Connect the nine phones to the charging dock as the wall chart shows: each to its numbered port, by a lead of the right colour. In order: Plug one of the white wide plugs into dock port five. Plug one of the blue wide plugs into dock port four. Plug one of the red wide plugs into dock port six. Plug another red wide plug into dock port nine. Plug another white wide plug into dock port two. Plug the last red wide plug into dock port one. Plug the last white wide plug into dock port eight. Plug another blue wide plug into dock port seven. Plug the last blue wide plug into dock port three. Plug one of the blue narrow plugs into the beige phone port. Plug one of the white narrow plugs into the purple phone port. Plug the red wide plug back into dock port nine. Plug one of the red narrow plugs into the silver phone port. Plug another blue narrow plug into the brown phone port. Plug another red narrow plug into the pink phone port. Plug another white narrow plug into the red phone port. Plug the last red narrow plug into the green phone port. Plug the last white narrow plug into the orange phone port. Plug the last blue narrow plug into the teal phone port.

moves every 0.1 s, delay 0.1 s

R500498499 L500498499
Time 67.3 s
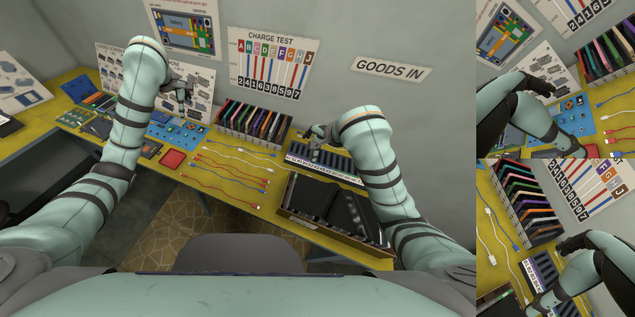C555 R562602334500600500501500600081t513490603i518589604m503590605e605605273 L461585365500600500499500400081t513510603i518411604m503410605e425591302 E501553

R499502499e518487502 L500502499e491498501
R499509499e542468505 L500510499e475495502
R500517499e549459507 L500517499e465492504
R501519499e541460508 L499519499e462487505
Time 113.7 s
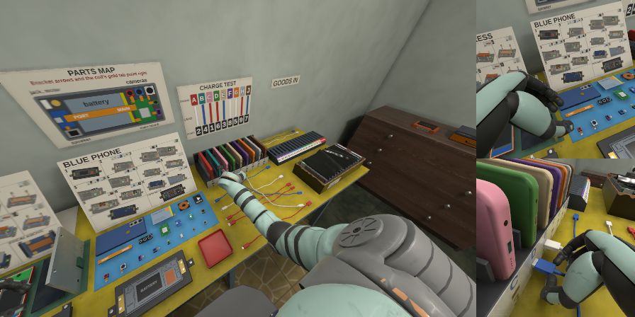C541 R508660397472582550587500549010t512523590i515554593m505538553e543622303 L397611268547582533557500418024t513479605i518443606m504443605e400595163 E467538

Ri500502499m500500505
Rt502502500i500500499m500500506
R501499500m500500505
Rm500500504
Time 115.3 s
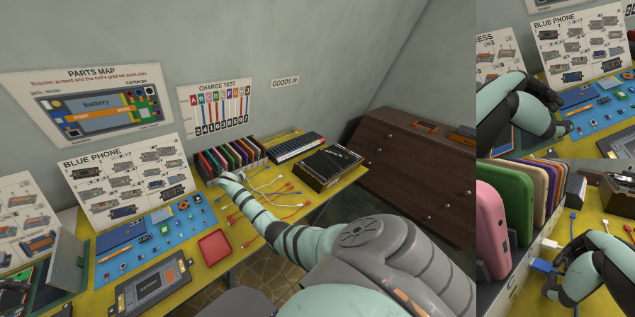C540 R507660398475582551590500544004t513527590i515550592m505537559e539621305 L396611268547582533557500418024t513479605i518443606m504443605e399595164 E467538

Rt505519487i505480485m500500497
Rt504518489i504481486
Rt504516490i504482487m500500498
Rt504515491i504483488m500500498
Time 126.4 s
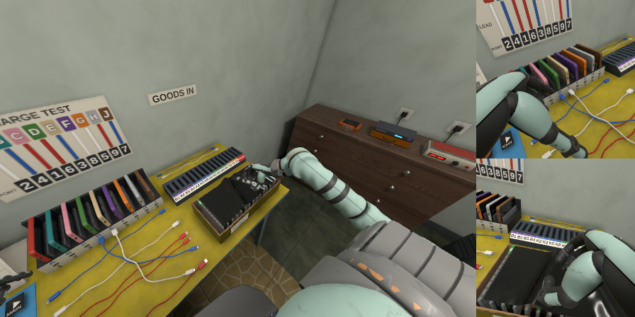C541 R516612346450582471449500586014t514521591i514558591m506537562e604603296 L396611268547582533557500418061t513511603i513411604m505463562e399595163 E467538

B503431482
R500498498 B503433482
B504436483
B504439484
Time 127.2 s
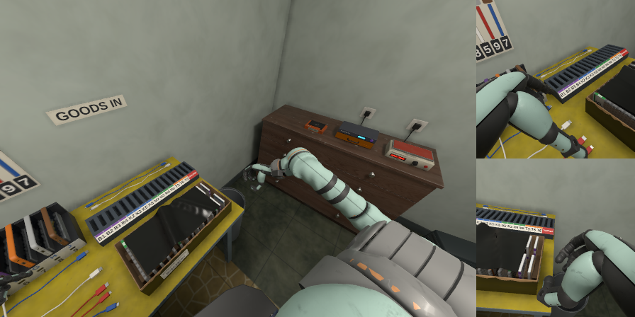C541 R516612345450582471449500586014t514521591i514558591m506537562e604603296 L396611268547582533557500418061t513511603i513411604m505463562e399595163 E467538

B502459489
B502464490
B502469492
B502475494
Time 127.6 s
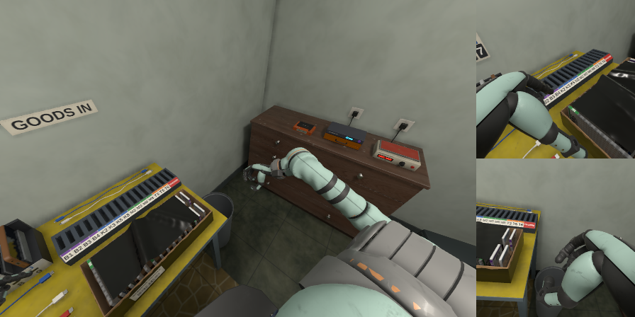C541 R516612345450582471449500586014t514521591i514558591m506537562e602603295 L396611268547582533557500418061t513511603i513411604m505463562e397595162 E467538

B501480495
B501486496
B501491497
hold
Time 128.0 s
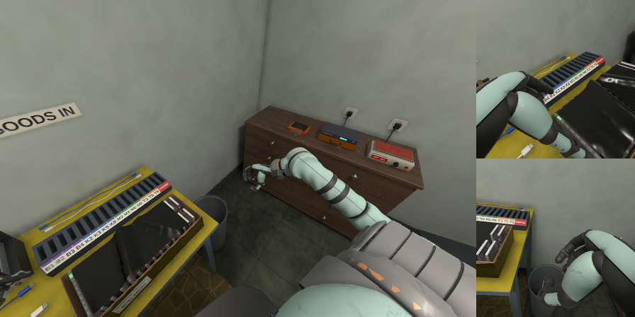C541 R516612345450582471449500586014t514521591i514558591m506537562e603603295 L396611268547582533557500418061t513511603i513411604m505463562e398595163 E467538

hold
hold
hold
hold
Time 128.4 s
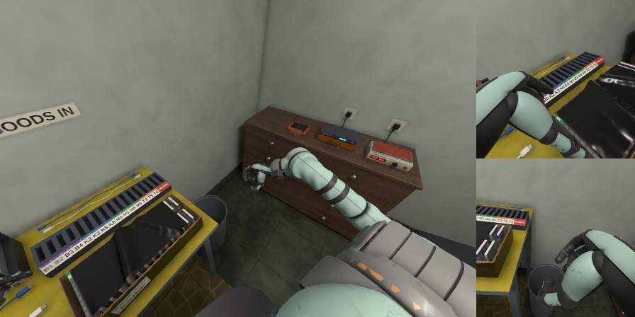C541 R516612346450582471449500586014t514521591i514558591m506537562e605603296 L397611268547582533557500418061t513511603i513411604m505463562e400595164 E467538

hold
E503500
E517499
E543498
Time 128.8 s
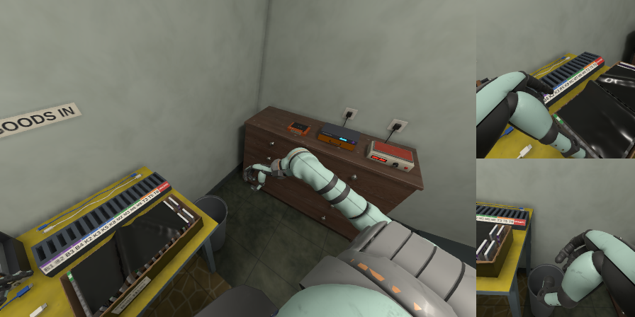C541 R518612345450582472450500587014t514521591i514558591m506537562e606603294 L397611270548582532555500417061t513511603i513411604m505463562e398595166 E468538

E575497
E606496
E631495
E647494
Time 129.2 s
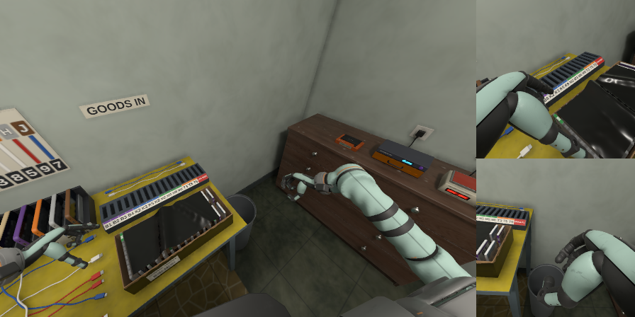C540 R562612331443582494488500599014t514521591i514558591m506537562e622603249 L421611309556582511519500402061t513511603i513411604m505463562e381595212 E491537

E652494
E648494
E633495
E609495
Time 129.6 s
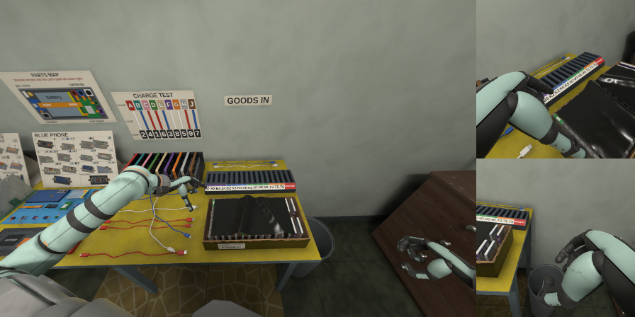C539 R606612283448582526544500590014t514521591i514558591m506537562e613604182 L476612341553582478462500407061t513511603i513411604m505463562e390596282 E524536

E577497
E543498
hold
hold
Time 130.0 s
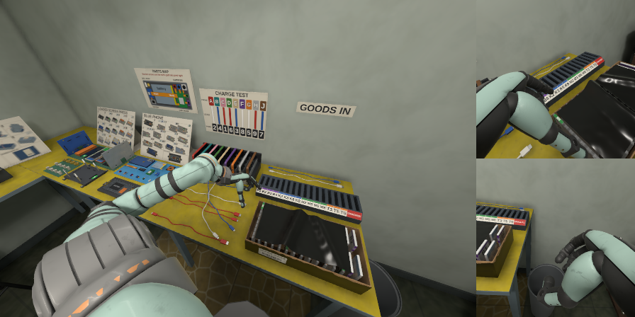C537 R618613247459582541571500571014t514521591i514558591m506537562e591604150 L513612345543582462434500424061t513511603i513411604m505463562e413596316 E543535

hold
hold
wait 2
L492508498500498500500t500492501i500503501
L483518496500496500500t500489498i500508500
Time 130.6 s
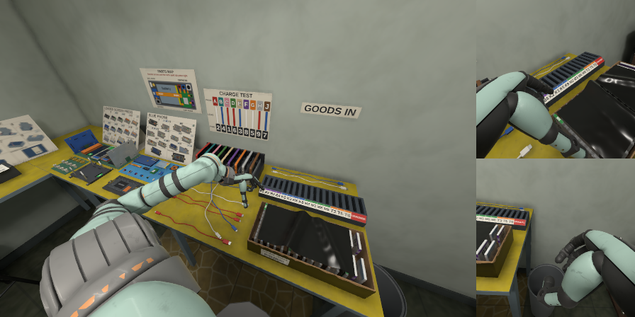C537 R618613246460582541572500570014t514521591i514558591m506537562e590604149 L514613344543582462434500425061t513510603i513411604m505463562e414596317 E544535

L475526494500494500500t500486493i500511497
L469532493500493500500t500487487i500513489
L467536492500493500500t500489488i500512487e485514451
L466537492500492500500t500489492i500510490e489513450
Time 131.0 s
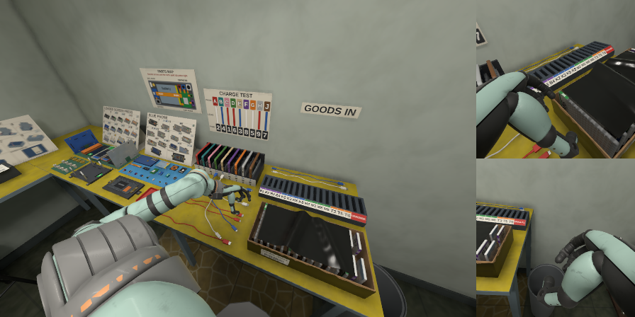C537 R618613246460582541571500570014t514521591i514558591m506537562e591604149 L501628342547582467442500418033t513492594i513429596m505463562e406602297 E544535

L466537492500492501500t501490497i501510496e491508452
L466536493500492501500t500494499i501510499
L464533493500492500500t501497500i501505500
L462531492500492500500i500505500
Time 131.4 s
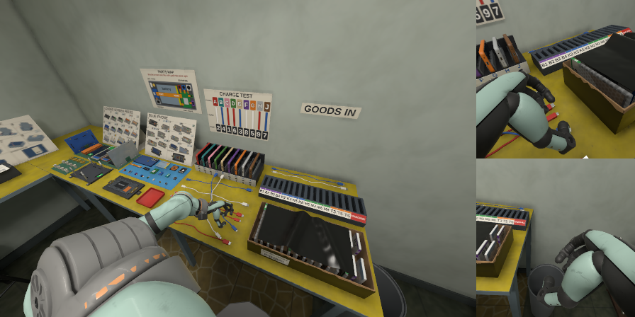C537 R618613246460582541572500570014t514521591i514558591m506537562e590604149 L486644339551582473453500412019t513483591i514440592m505463562e402604278 E544535

L464526491500493501500i500502500
L470521491500494501500t500499500i500502500
L487519492500495500500t500496500
L502517494500497500500t500496499i501505498m500500499e511513486
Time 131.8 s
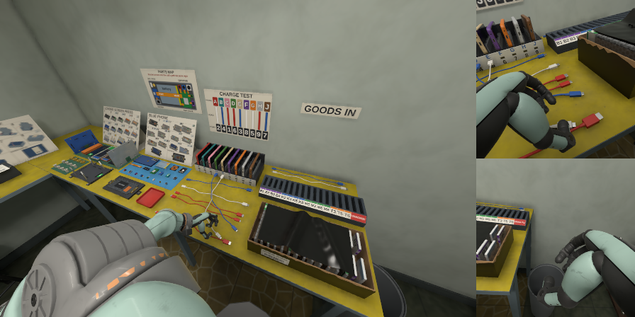C537 R618613246460582542571499570014t514521591i514558591m506537562e591604149 L474654336553582477461500408017t514482591i514442592m505464562e400602268 E544535

L505511497t500498500i500501500m501500500e509511492
Lt500497499i500503499m500500499e503503498
Lt500499500i500498500m500500501
Li500498500
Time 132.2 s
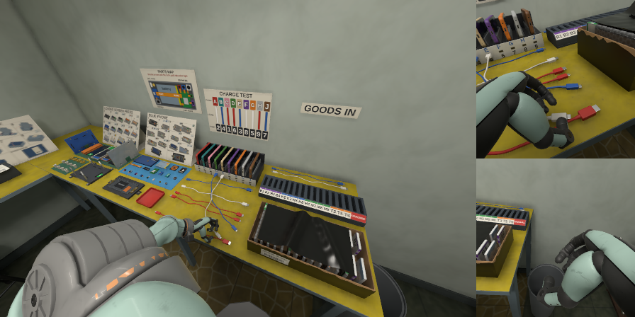C537 R618613246460582541571499570014t514521591i514558591m506537562e590604149 L475658335553582478462500407012t514478590i514444591m505464562e403606264 E544535

L500499500500499500500t500501501
Lt500501500
L505502498
L514507495
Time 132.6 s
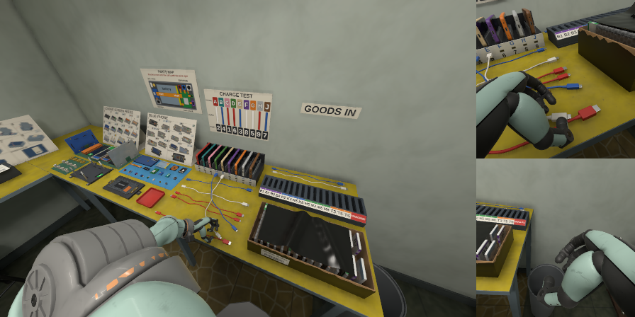C537 R618613246460582541572499570014t514521591i514558591m506537562e591604149 L476658335553582479463500407013t514479590i514442591m505464563e404606264 E544535

L519512494
L519516493
L515516495
L508513497
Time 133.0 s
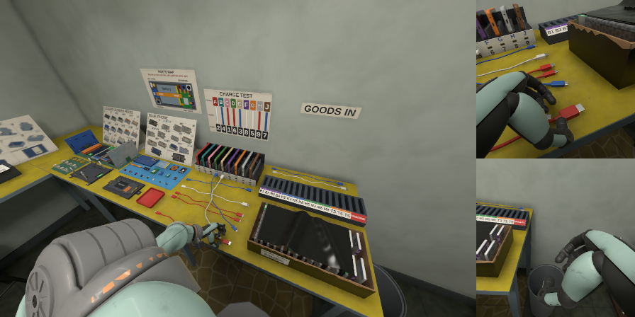C537 R618613246460582541572499570014t514521591i514558591m506537562e590604149 L483665332554582479463500407013t514479590i514442591m505464563e409611262 E544535

L503508499
hold
Lt500500501
hold
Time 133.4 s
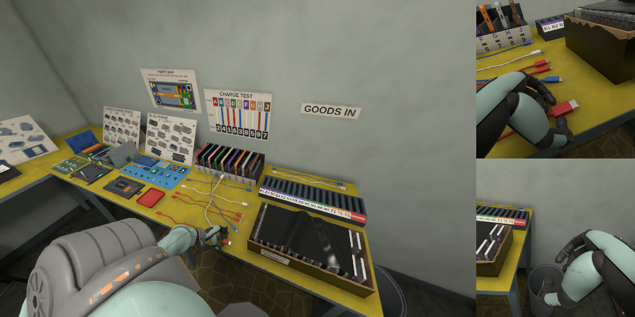C537 R618613246460582542572499570014t514521591i514558591m506537562e590604149 L485667332553582479463500407013t515479590i514442591m505464563e412613262 E544535

hold
Lt500496501i500504501
hold
Lt500496500i500504500
Li500505500
Lt499498500i500505500
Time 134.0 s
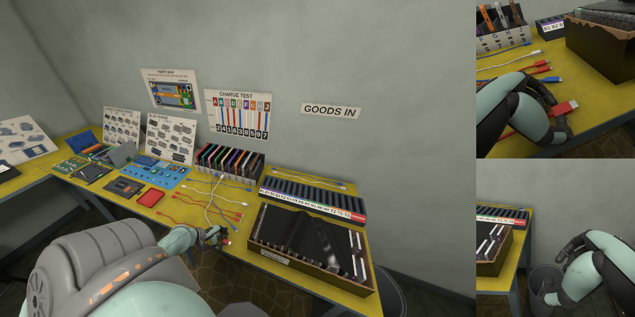C537 R618613246460582542572499570014t514521591i514558591m506537562e590604149 L485667332553582479463500407009t515476591i515446591m505464563e411613262 E544535

Lt499498500
Lt499499500i500501500
Lt500495497i501505497m500500499
Lt500489494i502511493m500500497
Lt501484491i503516490
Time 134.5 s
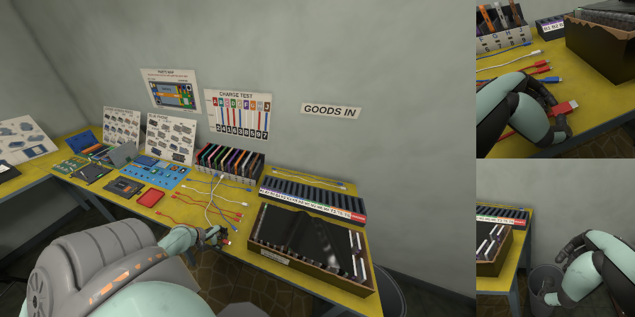C537 R618613246460582542572499570014t514521591i514558591m506537562e590604149 L485667332553582479463500407006t515474590i515448591m505464563e412613262 E544535

L499498500t501483492i503516491m500500497
L499495500m500500497
L498489501t501485492i502515491
L497484501t501490495i501511494m500500497
